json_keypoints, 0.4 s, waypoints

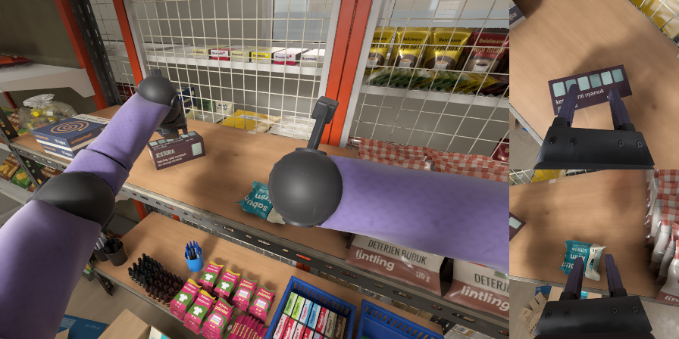R 436 107 102, 79 23 -56, 20 -97 -11, 30. L 531 449 88, 54 47 -70, 65 -76 0, 44. Camera 136 40 323, 76 35 -55, 42 -91 0
{"right": {"points": [340.5, 79.6, 169.5, 430.8, 131.3, 104.6, 440.9, 82.6, 99.2]}, "left": {"points": [465.8, 393.5, 172.1, 551.7, 425.2, 88.3, 510.4, 473.6, 88.4]}}

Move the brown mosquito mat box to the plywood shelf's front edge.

{"right": {"points": [340.2, 79.3, 170.0, 430.5, 130.9, 105.2, 440.6, 82.2, 99.8]}, "left": {"points": [483.1, 401.8, 160.6, 572.9, 448.2, 88.5, 527.5, 492.7, 88.6]}}
